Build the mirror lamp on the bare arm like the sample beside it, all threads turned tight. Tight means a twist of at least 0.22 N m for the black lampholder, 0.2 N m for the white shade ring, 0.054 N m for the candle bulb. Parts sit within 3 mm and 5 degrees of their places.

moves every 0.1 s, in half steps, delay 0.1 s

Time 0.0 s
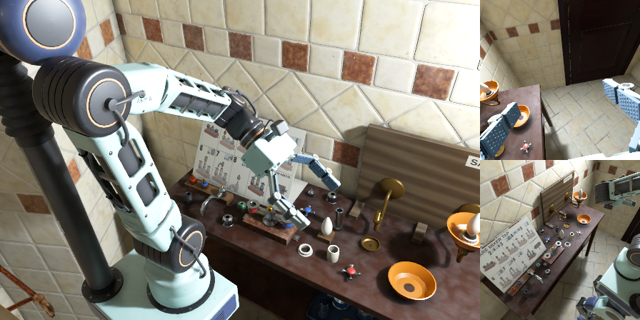C537 R541635389566554448445487417138e456554360

hold
R502500501
R508502512500496500500
R519506528503488500500
R529510547503480500500
R538514567503474500500e526494521
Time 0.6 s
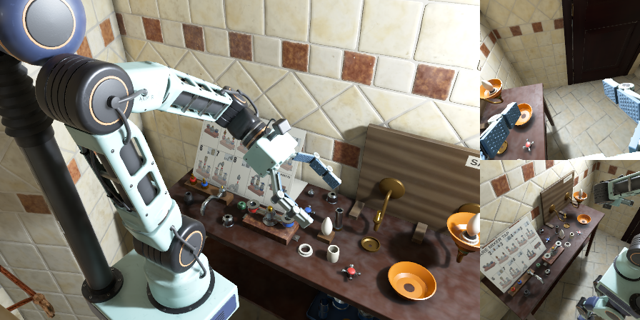C537 R544636393569555453450488414138e457553362

R544520589503466500500e534494528
R546526609502458501500e532494534
R542528626503452503500e530496542
R534534646502444504500e529496549
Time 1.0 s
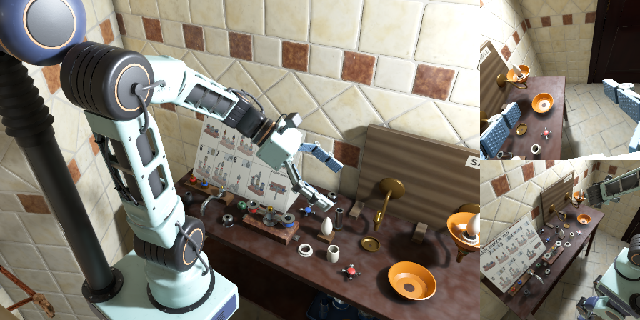C537 R553640410577555470471489405138e463552368

R519542662499436504500e527498555
R499552674497430507500
R478560677492426509500
R452570674488422511500e510508577
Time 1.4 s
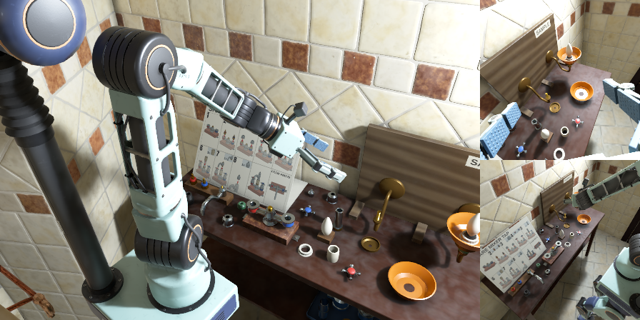C537 R557649445581559505515487402138e469552382

R425580663484420513500e497512580
R400586640480420515500e486516581
R384594612473420517500e477522579
R375598582466422516500e467526579
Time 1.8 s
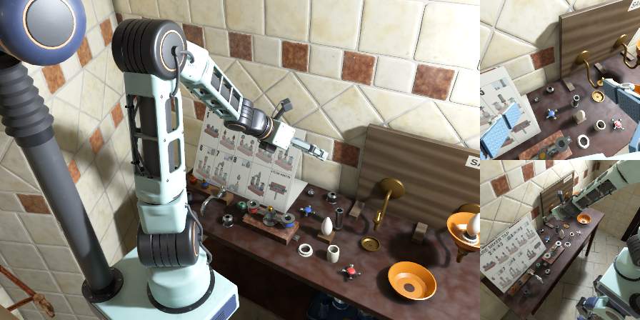C537 R543667480561569539568480429138e469555401

R376594554463428517500e460530575
R384582532462436518500e453534570
R401566518465446518500e451538563
R415554513466454516500e450542562
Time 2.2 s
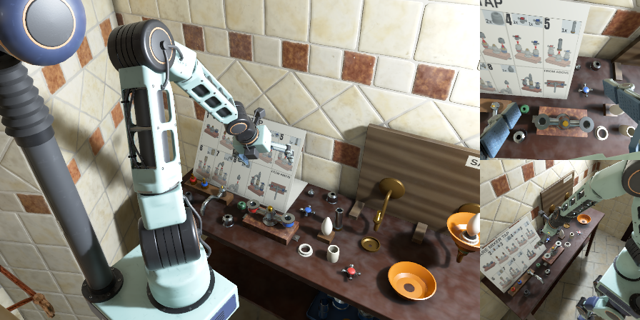C537 R517687493529586543595478480138e460562418

R427542508469462513500e449544557
R438532501470468512500e450544549
R444524496471470510500e452544543
R452518492474474507500e454542535
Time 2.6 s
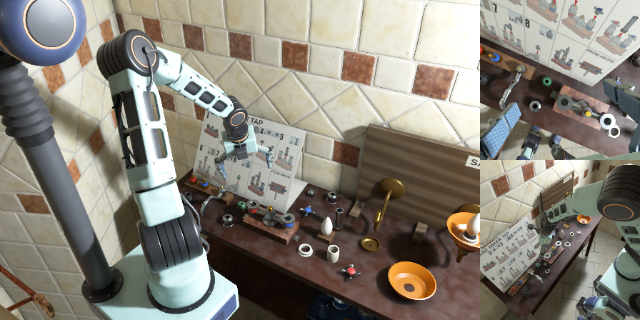C537 R500697495508596526598488514138e448571430

R460512489478480505500e459536526
R467506486479482504500e465532521
R474504487482484503500e471528517
R479502491486490501500e477524512
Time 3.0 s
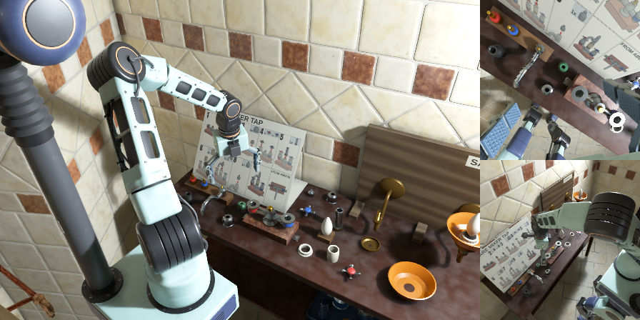C537 R491700493501600508594496533138e439580436

R485502493489494501500e484516507
R494500495494496501500e492510504
Re496504502
hold
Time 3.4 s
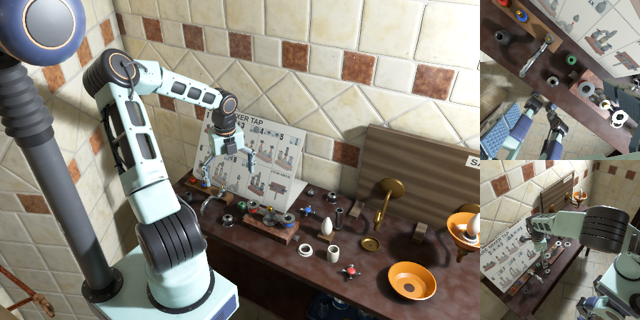C537 R488700491500600500592500539138e435584438

hold
hold
R502514507500500500460
R507532516500500500460
R516554528500500500460
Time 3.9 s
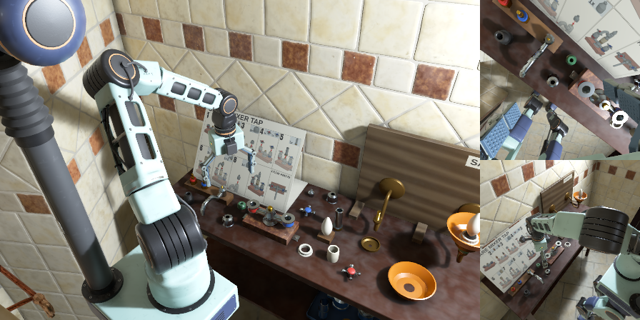C537 R488701492500600500592500539136e435584439

R521570535500500500460
R523578539500500500460
R523576539500500500460
R517560529503500500460
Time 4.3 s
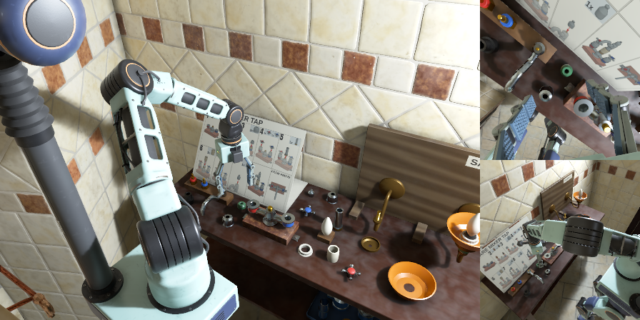C537 R492718500500600499592500539079e441599452

R511538519503500500500
R505516509
R502504504
hold
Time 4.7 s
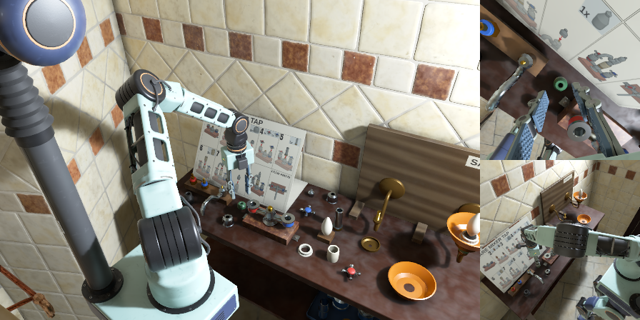C537 R495725504500600499592500539046e443603455

hold
R500520497
R501542496
R503552497
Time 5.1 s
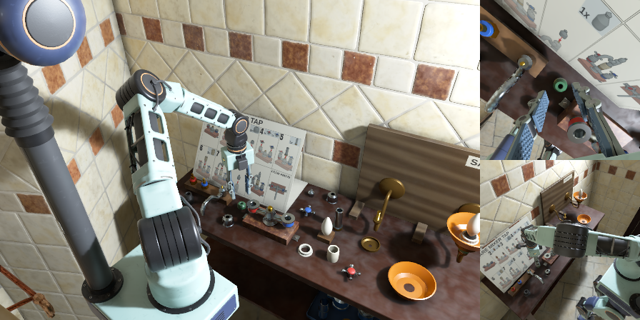C537 R494728503500600500592500539046e443605456

R501552498
R500542500
R500530500
R498514499
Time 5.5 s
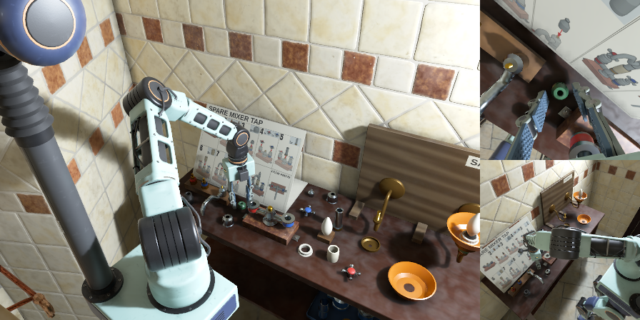C537 R495737503500600500592500539046e445610459

hold
hold
hold
R500500500500500500477
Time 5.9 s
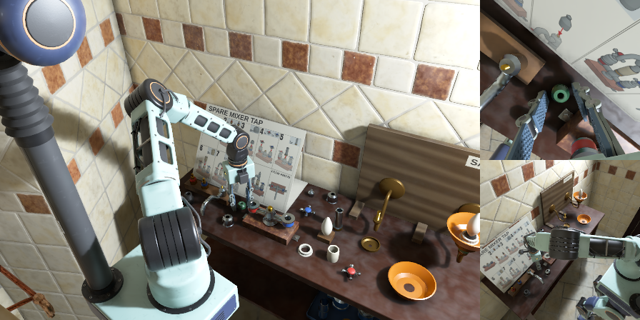C537 R494739503500600500592500539046e445611459

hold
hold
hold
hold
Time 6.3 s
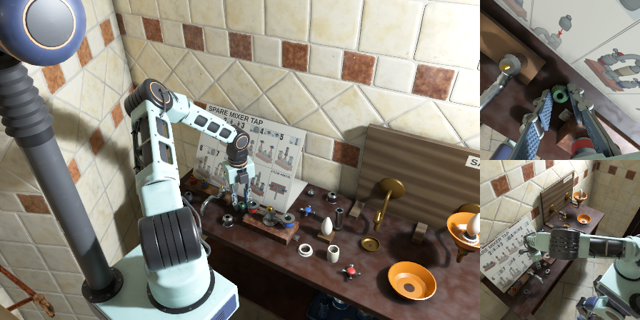C537 R494739503500600500592500539030e445611459

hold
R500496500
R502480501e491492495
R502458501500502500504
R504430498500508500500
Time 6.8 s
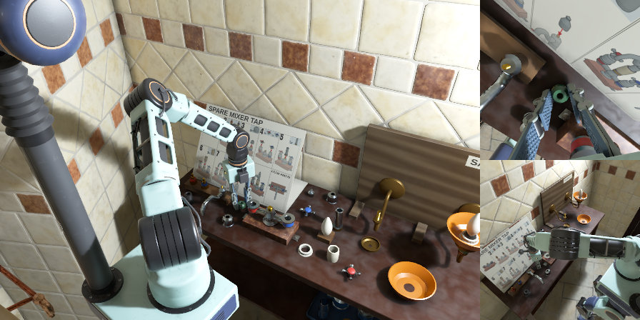C537 R495737503500600500592500539030e444610459

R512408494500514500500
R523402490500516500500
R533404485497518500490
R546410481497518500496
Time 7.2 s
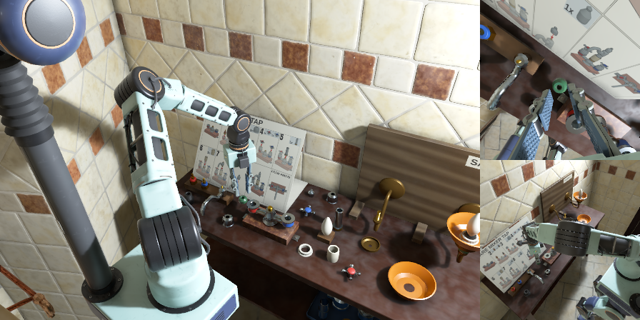C537 R497719502500600501595499530027e443599453

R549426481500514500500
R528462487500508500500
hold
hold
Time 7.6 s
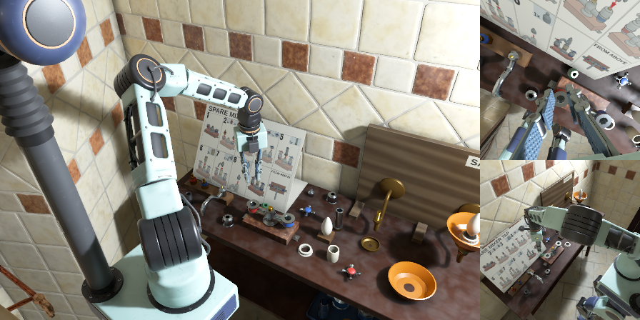C537 R506703498500600501598500520023e446591449

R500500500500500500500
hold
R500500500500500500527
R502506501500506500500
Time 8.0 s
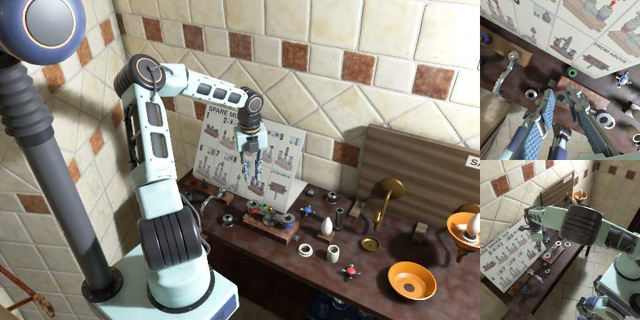C537 R506704498500600501598500520023e446591449

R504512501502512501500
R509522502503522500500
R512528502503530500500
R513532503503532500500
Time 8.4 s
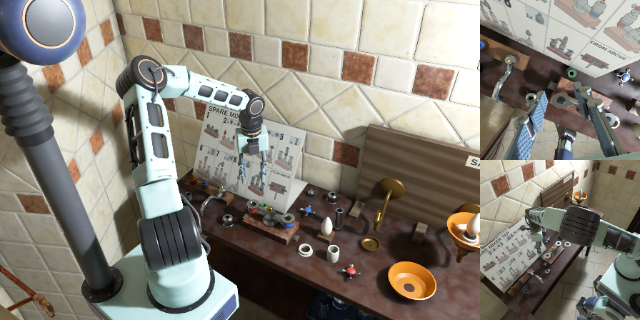C537 R507706499500600502599500510050e446593451

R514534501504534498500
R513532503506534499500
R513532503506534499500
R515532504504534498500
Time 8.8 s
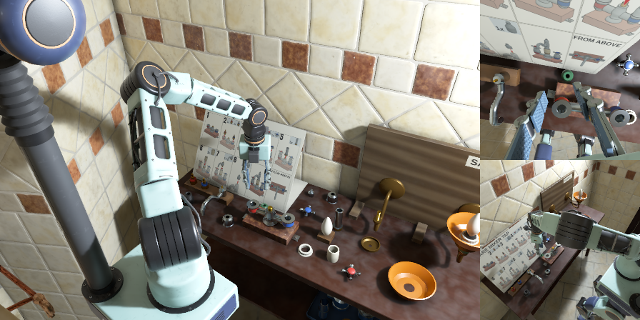C537 R510714499501600505598500481050e447599454

R513534503503534500500
R513532503504534498500
R513532503504532498500
R509526502503526497500
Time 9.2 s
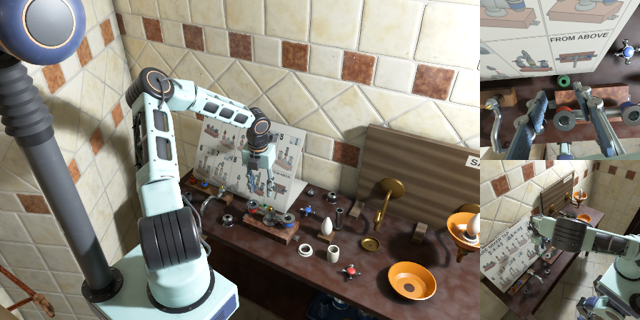C537 R513722500503600507590500456050e448605457

R507516501501518498500
R504506501
R503502500500502500500
hold
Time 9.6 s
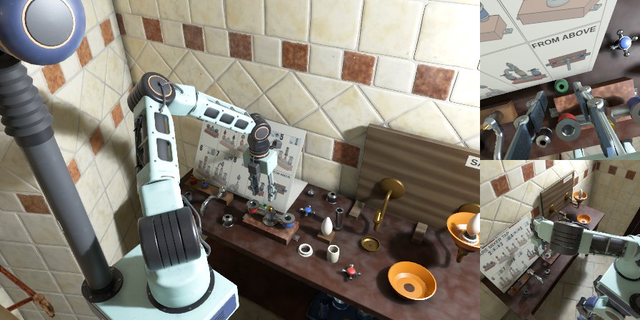C537 R515725500504600507584500446050e448607458

hold
R498514499
R498530499e502522510
R500540500e501526511
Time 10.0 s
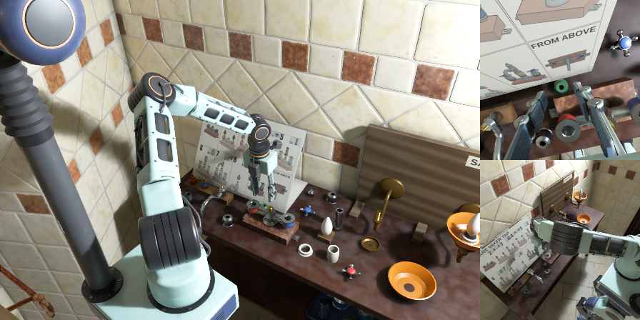C537 R515726500505600507584500446050e448607459

R500540500e505522509
R500534500e505518507
R500524500e503514505
R500520500e503512505
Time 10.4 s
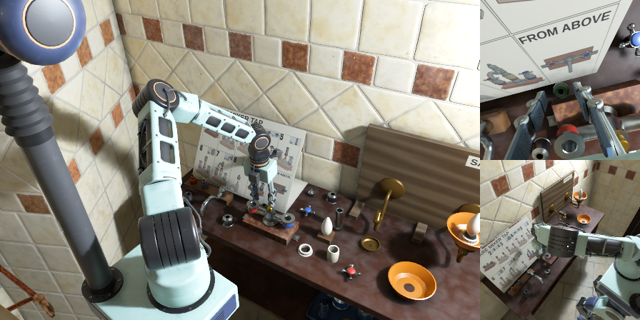C537 R515734500505600507584500446050e449613461

R500520500e503512505
R500520500
R500516500
R500508500
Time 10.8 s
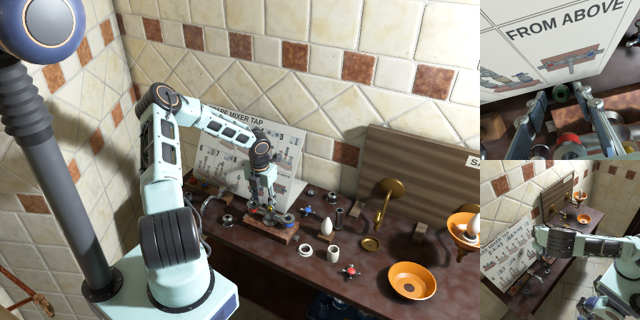C537 R515739500505600507584500446050e450615462

hold
hold
R500500500500500500473
hold
hold
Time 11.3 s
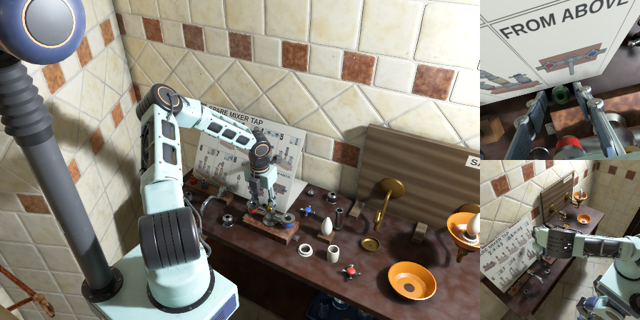C537 R515740500505600507584500446048e450616462

hold
hold
hold
R500488500
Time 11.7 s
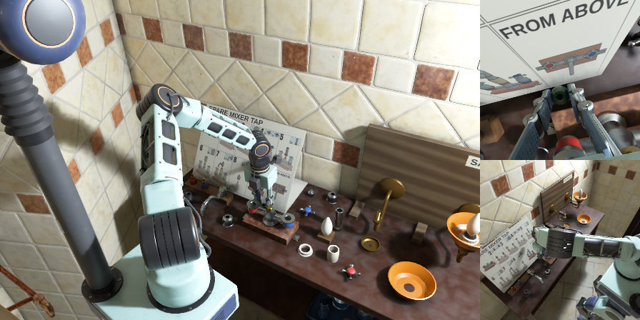C537 R515740500505600507584500446029e450616462

R500466500
R505440497
R516416490500504500500
R534410476500506500500
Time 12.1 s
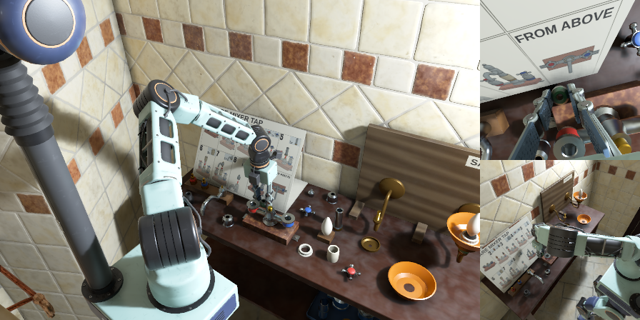C537 R515731499505600507584500446029e449608459

R554420459500508500500
R567436449499508502500e530466488
R576442444499510502500
R578448442500510500500
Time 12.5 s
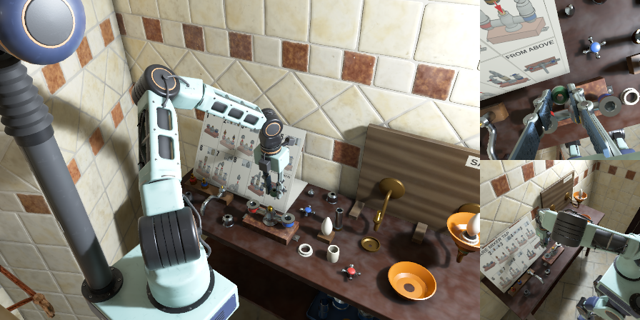C537 R528714490505600507581500441029e455599456

R581452442498508499500
R582454440498508499500
R582456443500510500500
R585458443500510500500e556492494
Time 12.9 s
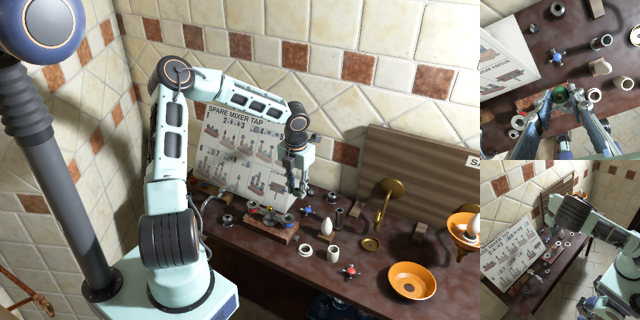C537 R543704479505600507577500436029e464594454

R586462444498510499500
R587464447498508499500
R590466446500508500500
R593470449500510500500
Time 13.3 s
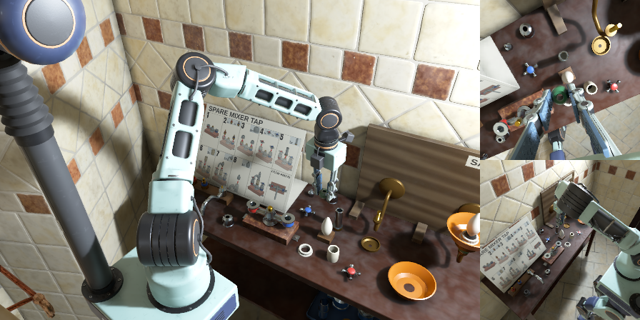C537 R565694465506600506572500431029e482593451

R595474453500510500500
R598480461498508499500
R604488473500508497500
R589502492501508498500
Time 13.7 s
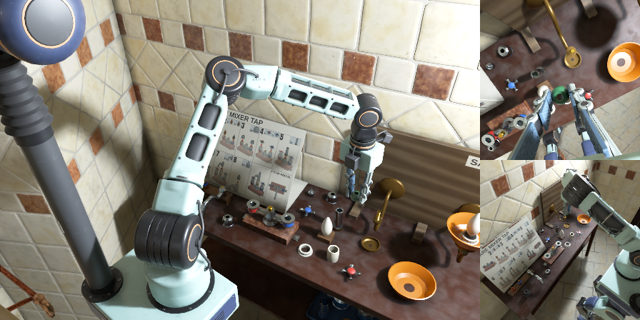C537 R584689456506600505568500426029e495595449

R562512512501506498500
R533514519501504498500
hold
hold
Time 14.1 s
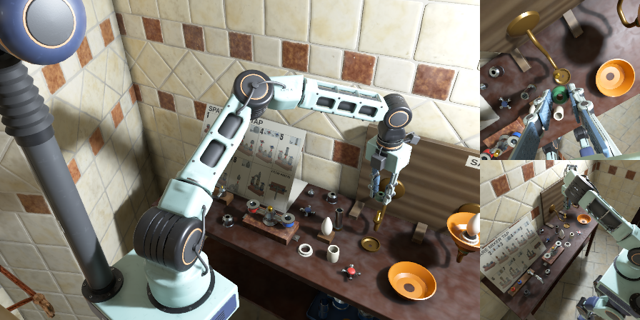C537 R599691457506600505564500423029e508603447

hold
R500500500
R503508503
R507522508
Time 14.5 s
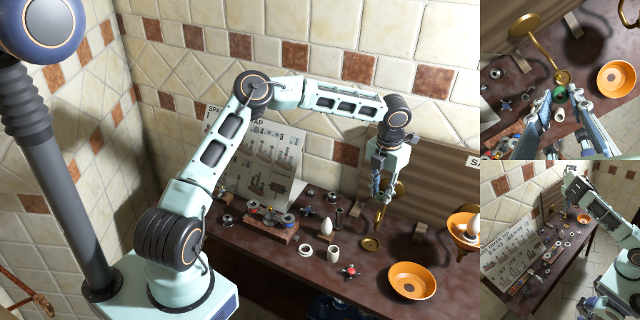C537 R599691457507600506564500423029e508603447

R513534513e509530508
R515542517
R510544513
R506540505
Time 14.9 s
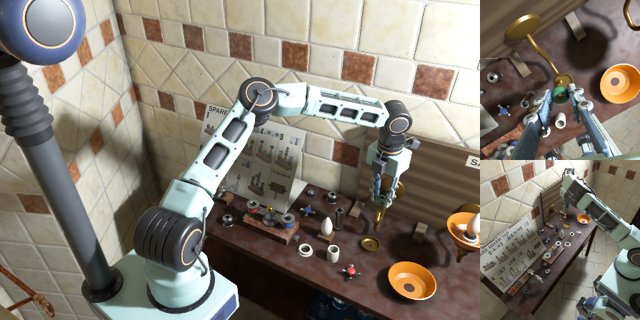C537 R601698460506600505564500423029e511609448

R502532501
R500522500
R500514500
R500512500
